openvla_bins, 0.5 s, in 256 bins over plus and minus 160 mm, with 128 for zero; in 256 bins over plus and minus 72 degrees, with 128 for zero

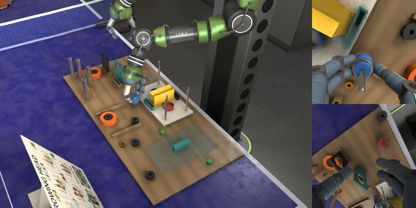R -144 -291 1413, -3 75 66, 100 -3 8, 41, tips 0 -30 146, 12 29 147, -12 29 147. L -87 -28 1311, -2 75 66, -55 54 -63, 25, tips 0 21 144, 12 -22 146, -12 -21 146. Base. Camera 901, 2 -75 -66

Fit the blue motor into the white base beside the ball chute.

127 165 161 128 128 128 83 128 128 128 128 128 128 128 128 128 142 82 99 128 131 130 20 128 128 128 128 128 128 128 128 128 128 128 128
